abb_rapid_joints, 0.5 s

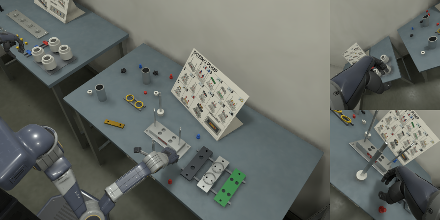R joints 102 40 -75 90 53 -65 -23, 409 -490 934, 0 0 -100, 100 -5 0, 28, tips 15 25 124, 24 68 125, 6 68 125, -10 40 66, -21 39 60. L joints 84 86 -64 105 80 -81 19, 454 379 1202, 0 0 -100, -100 0 0, 28, tips 15 -25 124, 24 -68 125, 6 -68 125, -10 -40 66, -21 -39 60. Torso joints 689. Base. Camera -111 -783 2123, 53 30 -79, 49 -87 0
T_ROB_R: MoveAbsJ [102.3,40.2,-74.9,89.8,53.2,-65.0,-23.3], vmax, fine, tool0;
T_ROB_R: g_MoveTo 28.3;
T_ROB_R: Set_thumb [15.2,25.0,124.3];
T_ROB_R: Set_index [23.9,68.4,125.2];
T_ROB_R: Set_middle [6.3,68.4,125.3];
T_ROB_R: Set_ring [-9.7,39.8,66.0];
T_ROB_R: Set_little [-21.1,39.1,59.5];
T_ROB_L: MoveAbsJ [84.0,85.8,-64.0,105.3,80.2,-81.1,18.8], vmax, fine, tool0;
T_ROB_L: g_MoveTo 28.2;
T_ROB_L: Set_thumb [15.0,-25.0,124.5];
T_ROB_L: Set_index [23.7,-68.2,125.3];
T_ROB_L: Set_middle [6.1,-68.2,125.4];
T_ROB_L: Set_ring [-10.0,-40.1,66.5];
T_ROB_L: Set_little [-21.3,-39.1,59.8];
Set_torso [689.1];
Set_base [0.0,0.0,0.0];

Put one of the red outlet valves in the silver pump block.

T_ROB_R: MoveAbsJ [104.8,35.7,-64.2,87.1,53.9,-71.8,-36.2], vmax, fine, tool0;
T_ROB_R: g_MoveTo 28.2;
T_ROB_R: Set_index [24.1,68.0,125.4];
T_ROB_R: Set_middle [6.3,68.5,125.3];
T_ROB_R: Set_little [-20.8,39.1,59.6];
T_ROB_L: MoveAbsJ [84.0,85.7,-64.0,105.3,80.2,-81.1,18.8], vmax, fine, tool0;
T_ROB_L: g_MoveTo 28.5;
T_ROB_L: Set_thumb [15.1,-24.9,124.5];
T_ROB_L: Set_index [23.8,-68.0,125.4];
T_ROB_L: Set_middle [6.8,-68.8,125.4];
T_ROB_L: Set_ring [-10.0,-39.5,66.3];
T_ROB_L: Set_little [-21.1,-39.1,59.9];
